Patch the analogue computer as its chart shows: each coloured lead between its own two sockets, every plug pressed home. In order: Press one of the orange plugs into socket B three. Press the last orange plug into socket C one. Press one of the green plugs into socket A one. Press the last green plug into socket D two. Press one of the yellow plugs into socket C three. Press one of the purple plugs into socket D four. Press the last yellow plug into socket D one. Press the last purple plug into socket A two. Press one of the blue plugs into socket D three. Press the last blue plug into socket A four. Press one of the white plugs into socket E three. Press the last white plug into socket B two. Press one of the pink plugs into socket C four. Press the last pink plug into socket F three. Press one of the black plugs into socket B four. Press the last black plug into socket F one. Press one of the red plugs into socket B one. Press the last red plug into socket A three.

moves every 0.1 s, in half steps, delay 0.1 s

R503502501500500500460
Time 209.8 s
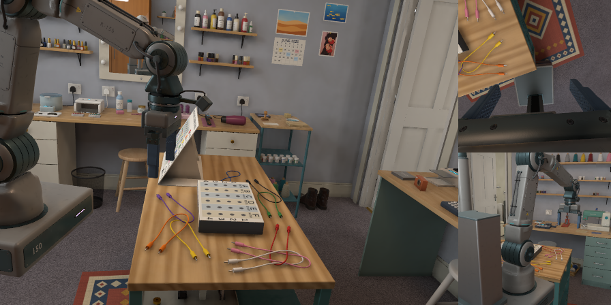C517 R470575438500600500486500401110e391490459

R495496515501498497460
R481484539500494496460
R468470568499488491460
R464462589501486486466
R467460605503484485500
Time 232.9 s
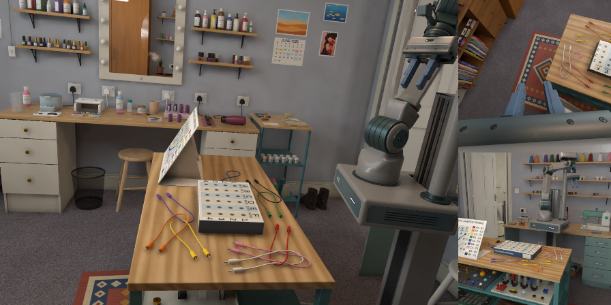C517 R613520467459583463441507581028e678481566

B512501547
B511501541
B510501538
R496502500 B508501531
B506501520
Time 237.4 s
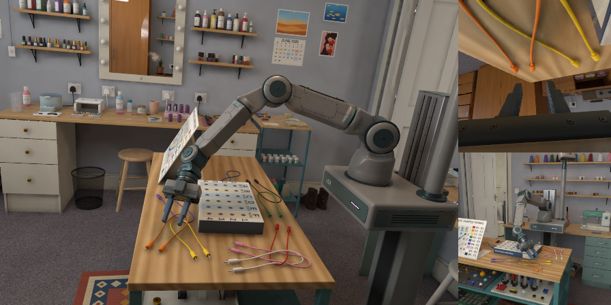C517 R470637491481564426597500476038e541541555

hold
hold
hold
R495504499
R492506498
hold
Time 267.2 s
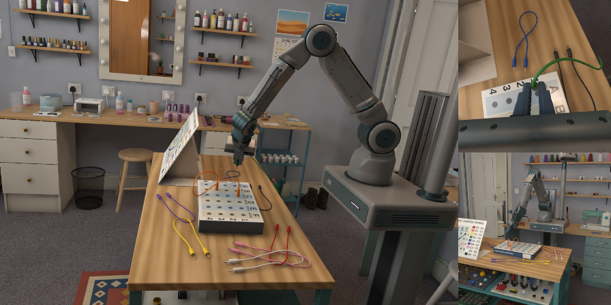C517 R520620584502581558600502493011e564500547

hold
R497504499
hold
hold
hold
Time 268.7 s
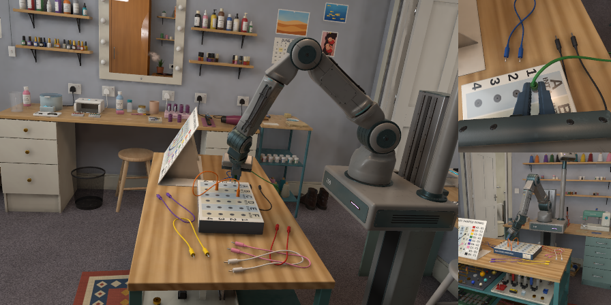C517 R520633583504581559600500493011e557508545

R497512499
R497510499
R497512499
R497514499
R497512499
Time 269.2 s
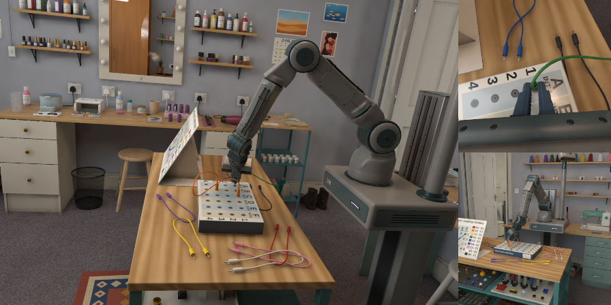C517 R520635583504581559600500493010e556510544

hold
R497508499499498498500
hold
hold
hold
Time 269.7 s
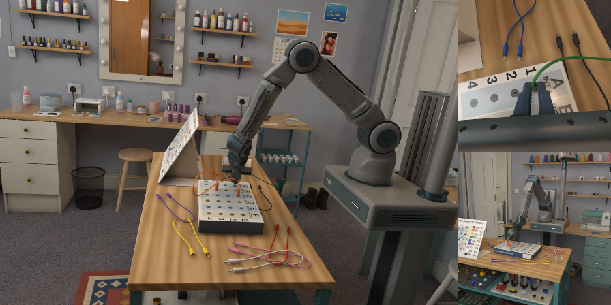C517 R520635583504580559600500494010e556510544

R497516499
R497524499
R497528499
R497532499e494510506
R497526499497502499500e498504508
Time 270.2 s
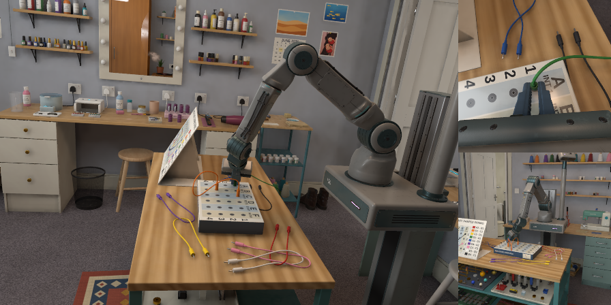C517 R520637583504580560600500494011e554513543

R497522499
R497516499
R497510499
R498508501
hold
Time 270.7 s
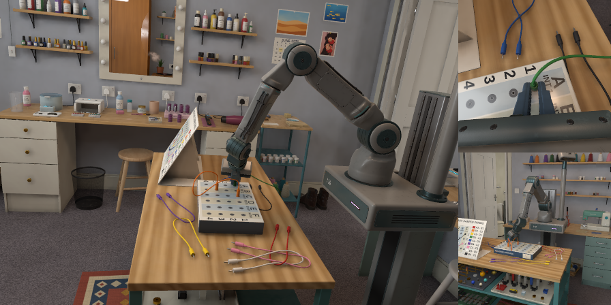C517 R520637583505580559600500493011e554512544

hold
R497506499
R497502499499500498511
hold
hold
hold
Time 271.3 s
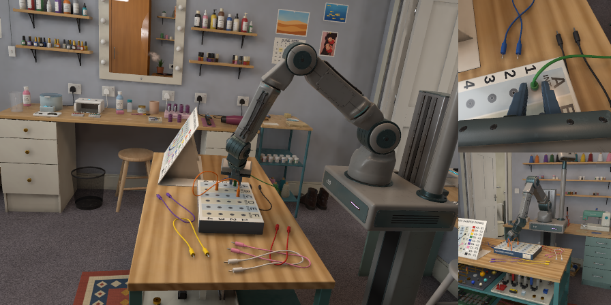C517 R520637583505581559600499493022e554512545

hold
hold
R495478484
R495452468
R496432458500498500500
R501426462496494498519
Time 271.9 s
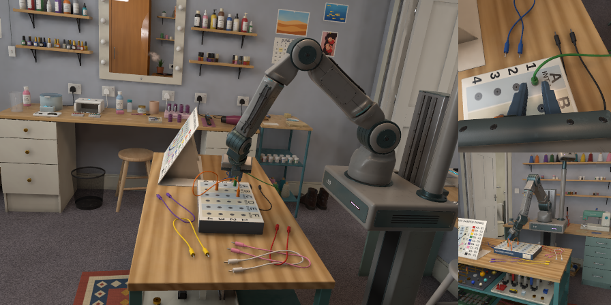C517 R519628578505581559600499493022e560505543

R515440498489482490500
R534460542482466485500
R545482576478458483500
R550494589479456484500e567452582
R549500592480456489500
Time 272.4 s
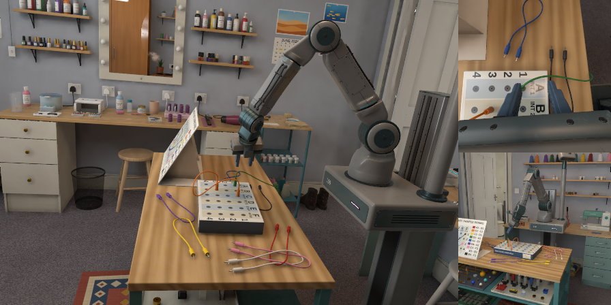C517 R529618589499589546596489524041e574492557

R549500592482456492500
R551500591486458496500
R551502591490458499500
R553506590492458502500
R558510587496458505500
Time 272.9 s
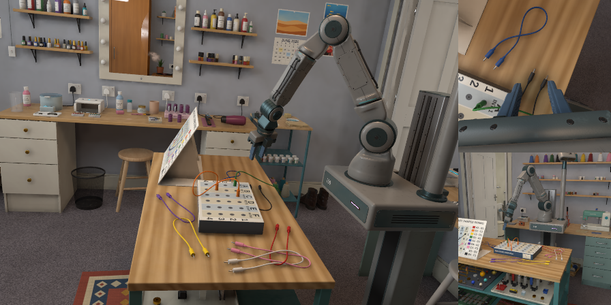C517 R543618613485594531579492561041e589486575

R558516575499460505500
R555522563500464504500
R559530553500466504500
R565538552503462505500
R573550545504460507500
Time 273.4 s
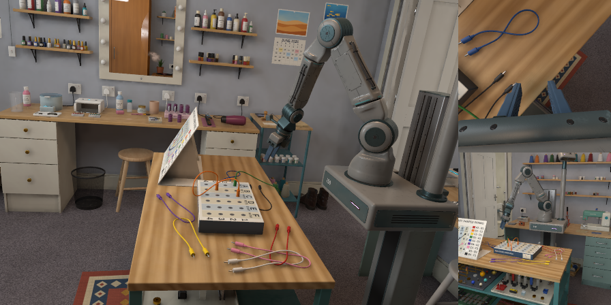C517 R560624630470593523552496585041e586490580

R575562533505460509500
R571574514505460513500
R564584499506458515500
R552590486509458516500
R538594471508458518500
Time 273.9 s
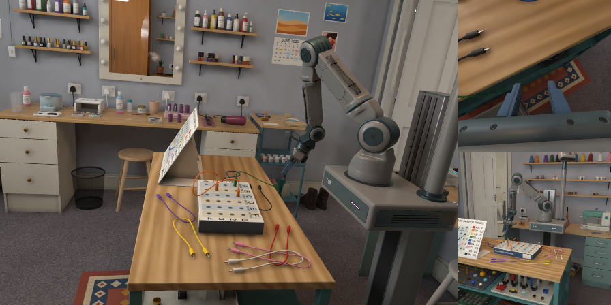C517 R579644633453587513517495598041e578511603

R527594456508462518500
R518594448507466519500
R510592446505472516500
R505588446500480512500
R504580447495488508500
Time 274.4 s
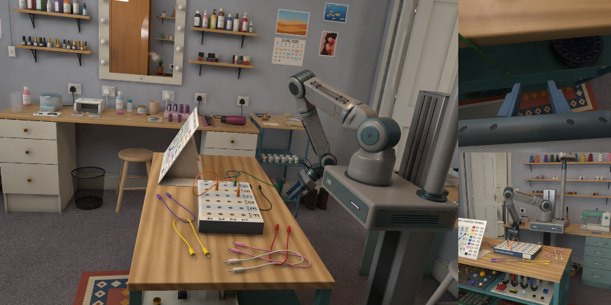C517 R584668620438578501490491599041e577544622

R503572450490494503500
R501564455488496500500
R501556462489498497500
R503542473492500498500
hold
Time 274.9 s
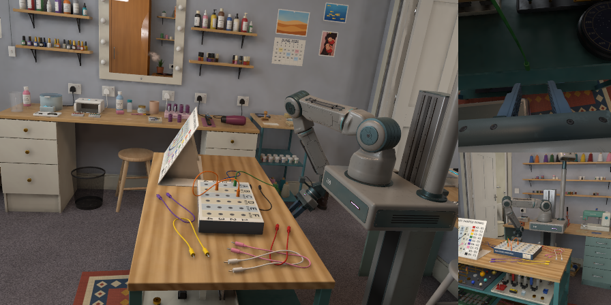C517 R585683609437577492487500599041e577562626

R498506497
hold
hold
R478510494501500497493
R457520486501500495500
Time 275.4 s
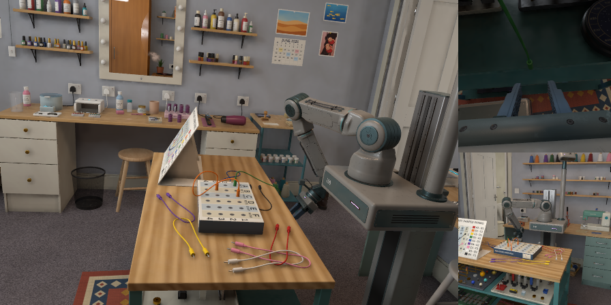C517 R583684608438578492487500599034e576562625

R448524482501498495500
R454520485500500496500
R472512491
R489506497
hold
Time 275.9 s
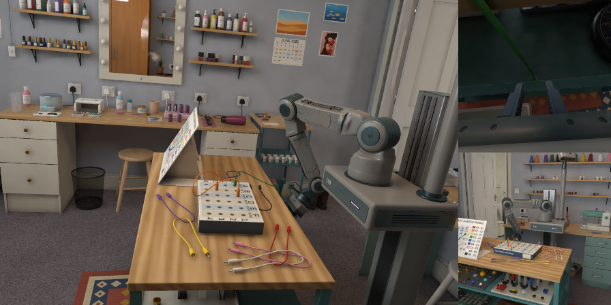C517 R574688605440580492487500599034e570563620

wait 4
R497504499
R492512498
R485520497e492514495
R483524498502498499500
R483524498
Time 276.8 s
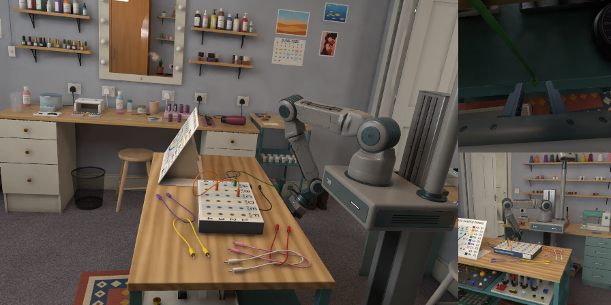C517 R572691605440580492487500599034e568565619

R487522498
R490518499
R495510499
hold
R499504498499500498466
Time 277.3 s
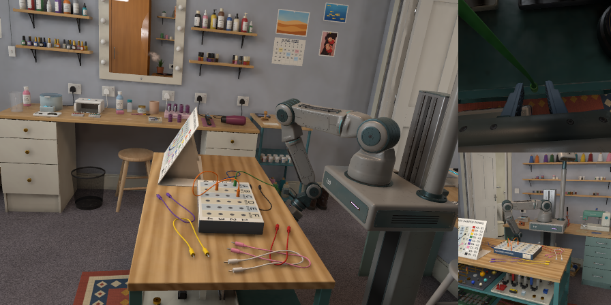C517 R570694604440580492486499599034e567568618

hold
R498502501
hold
R498502501
hold
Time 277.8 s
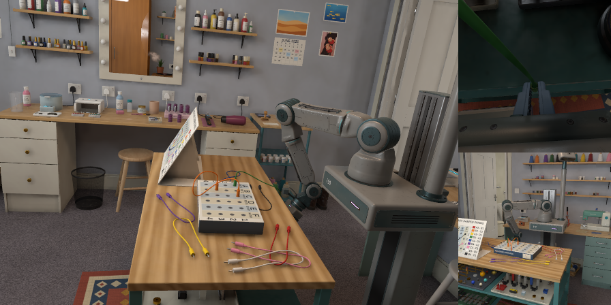C517 R570695604441580492486500599010e567568618

hold
R516482511
R536462525
R542444536503502501500
R537434539505502501500
R525418546507504500500
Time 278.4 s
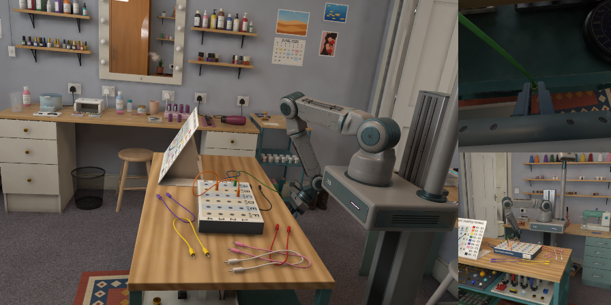C517 R578683611440580494487498599010e572557622

R512406551509508499500
R503400552505518492500
R498400548499526487500e514368457
R491398540496534481500
R485398534492538479500
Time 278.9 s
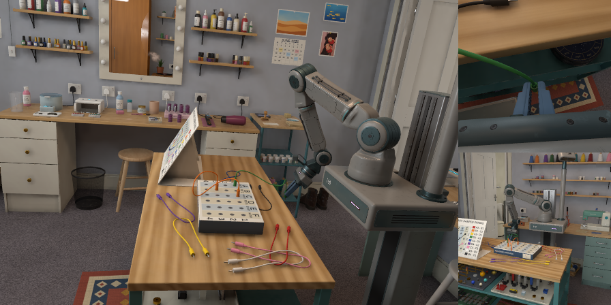C517 R579656624448585507506496600010e575524612

R476396526492542479500
R468396517493544481500
R455400503496544486500
R446404495500544488500
R438410485500544493500
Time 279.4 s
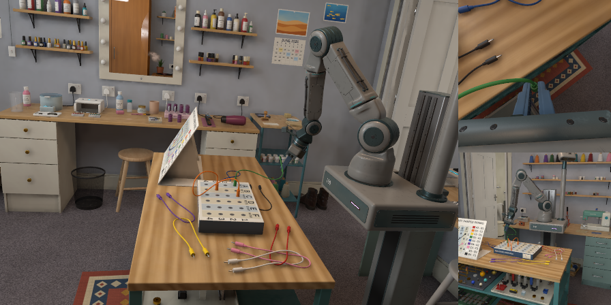C517 R570628628467592520544497590010e588491585

R435416476500544496500
R439430471499540498500
R444442468502536499500
R444450461501536502500
R438456439499540503500
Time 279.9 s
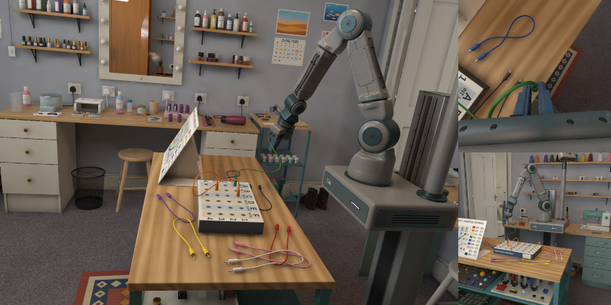C517 R554608619477592531574496568010e603480573

R434462423498542501500
R436474410499544498500
R438484406500544500500
R442492402503544501500
R447498401504544500500
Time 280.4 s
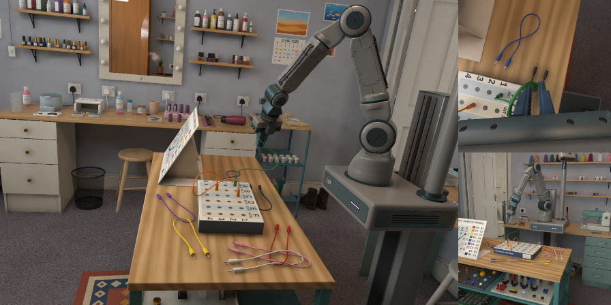C517 R538601596491592538594496533010e596480561

R448502400508546502500
R448504400511548503500
R450504399515548505500
R450508399517546509500
R448516400519544509500
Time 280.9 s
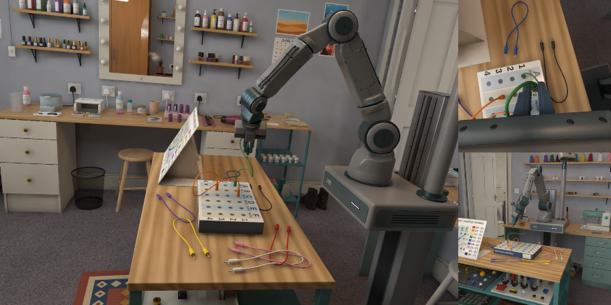C517 R525601569507587549599498489010e580488549

R451528406518538508500
R456542417516528504500e443550450
R465556432513518502500
R475568454508508498500
R482570469505500492500
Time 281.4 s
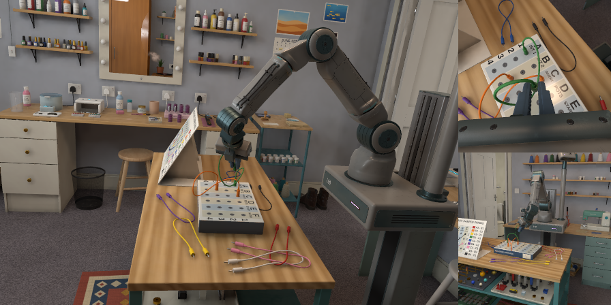C517 R515613549517580558594504466010e562504535

R488564479504498491500
R491552489502498492500
R494528494
hold
hold
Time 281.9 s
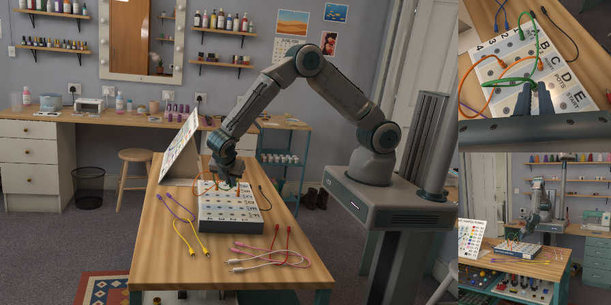C517 R514623546521578560595500468010e555513531

R498504501
hold
R497514499
R499528498498498501500
R499538498e496504505
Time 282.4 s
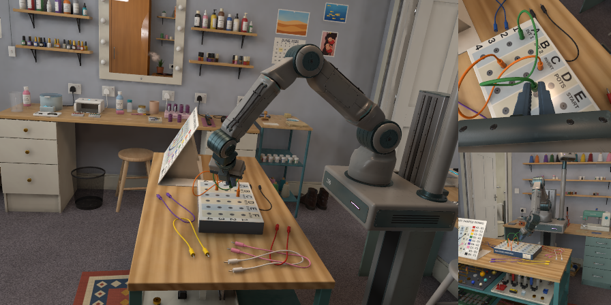C517 R514624546520578559595500468010e555513531

R497538499
R496532500
R496524498
R497518499
R498514501
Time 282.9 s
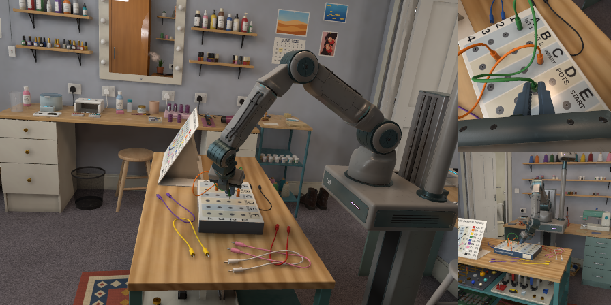C517 R514632546520578559595500468010e552519531

R497512499
R497512499
R497514499
R497514499
R498514501
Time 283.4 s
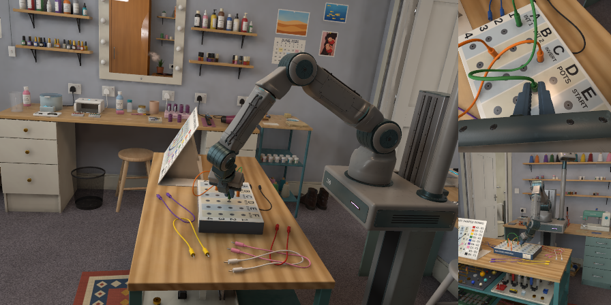C517 R514634546519578559595500468010e551520530

hold
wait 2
R498506501
R498514501
R497522499
R497530499
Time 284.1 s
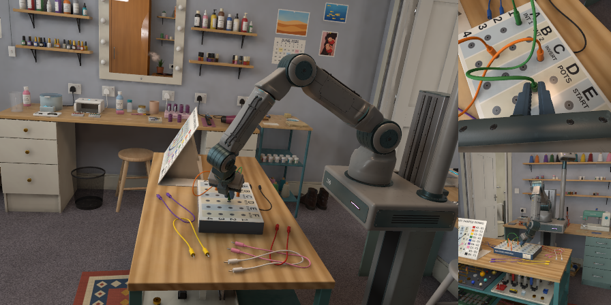C517 R514636546519578560595500468010e550521530

R497534499
R497526499
hold
R498518501
R498512501
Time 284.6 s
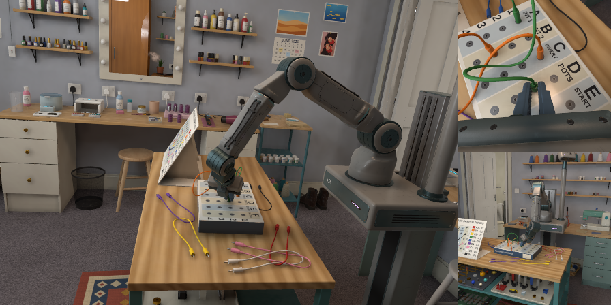C517 R514637545520577560595500468011e550523529

R497510502
hold
hold
R498510501499500498511
hold
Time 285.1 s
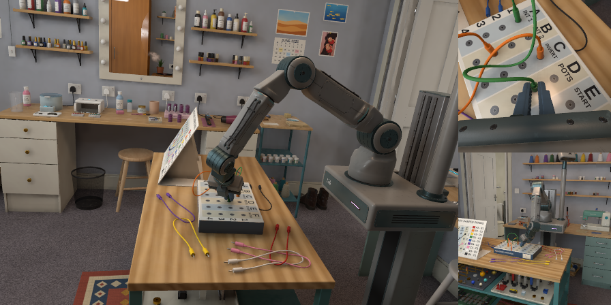C517 R514637546520578560595500468010e550522529

hold
hold
R495490491
R489468477
R485446462
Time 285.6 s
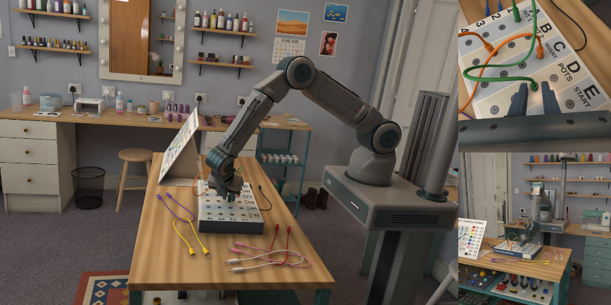C517 R513635544520578559595499468021e551521529

R482430453498498501500e530454496
R478426446492496502479e534448503
R474426441484490505500e540440509
R458446429472482507500e532448516
R435480417459474510500e515470526
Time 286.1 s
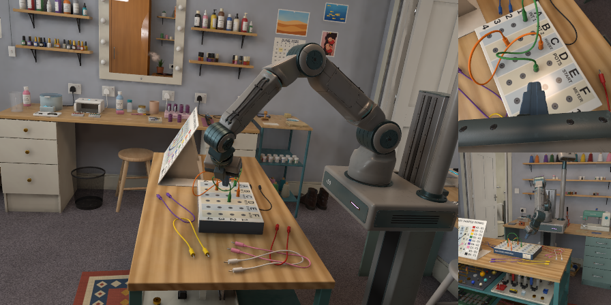C517 R507616528513585550597500476000e557511530

R418512411453470507500e493500532
R411532411450470506500
R423540413449470504500
R448542419447470501500
R480542426445468497500
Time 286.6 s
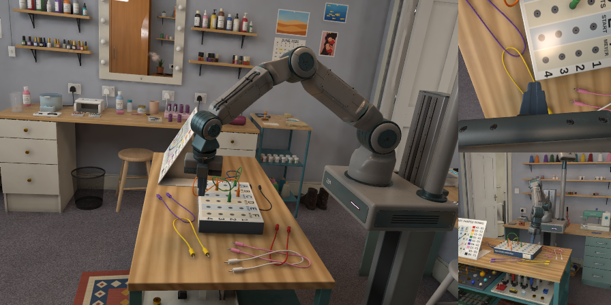C517 R488622505500600509600499504000e550519538

R514542436446468495500
R534546443448468491538e483530589
R540554446449470488500
R530558452456474489500
R513556460470482492500
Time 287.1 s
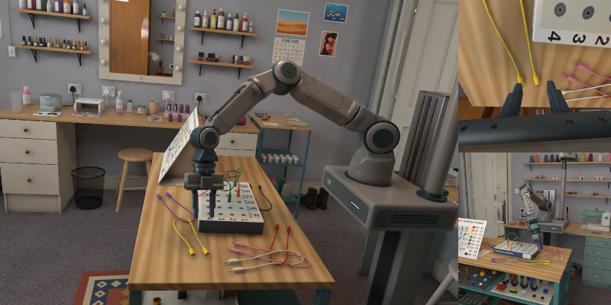C517 R495634490511593466595500531038e544533557

R503542470483490494500
R499524487
R497508499
hold
hold
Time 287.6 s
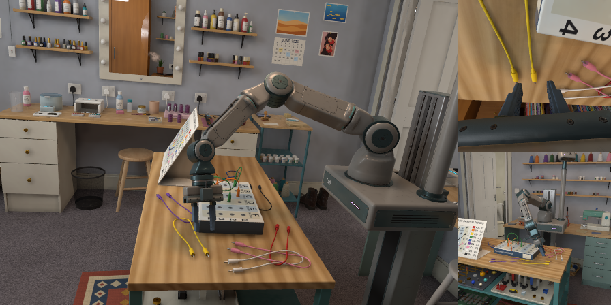C517 R496639486515590459594500535038e541540558

R502528483491496496490
R507552468484494493500
R506560471486496492500
R502550480491498496500
R499538491495498499500
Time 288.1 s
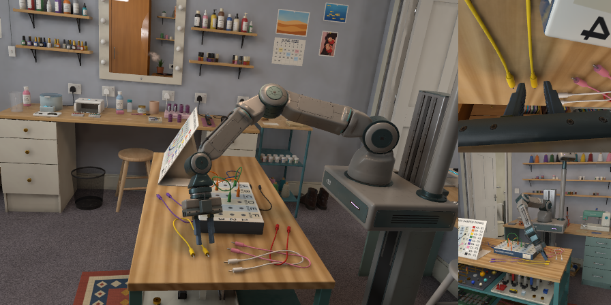C517 R497649481520585452592500538028e538552558

R498528497
R496516500
Re503492512
hold
R498508501500500500472
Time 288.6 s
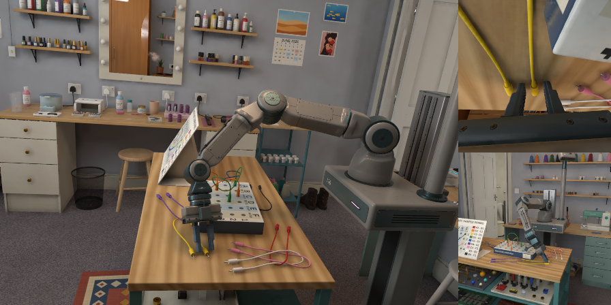C517 R497652481521584451592500539028e538555558

hold
R495508499
hold
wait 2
R495480512495494512500
R496448525488484523500
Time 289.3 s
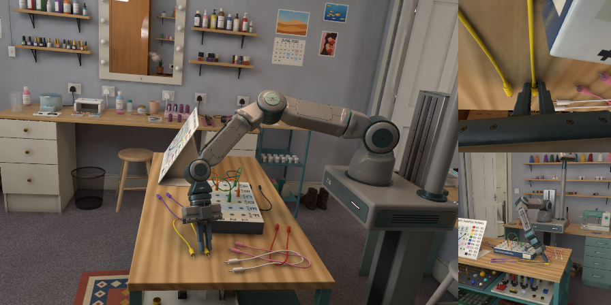C517 R498652481521584451592501539011e539554561

R498418543485478537500
R497408555486476548500e549414608
R500406567490478554500e563406607
R499412577495480559500
R500424591506484561500
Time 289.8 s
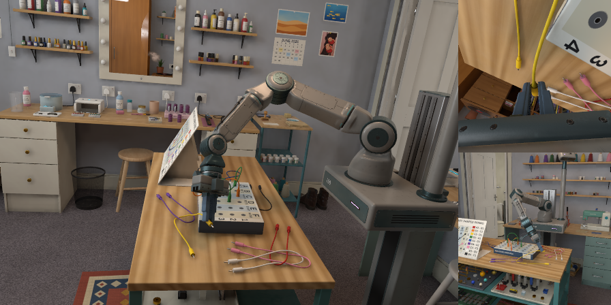C517 R497628495495582443574541554011e551532585

R500440602517488560500
R500456611528492555500
R501470616537494550500
R502480610543496542500
R503486603545496534500
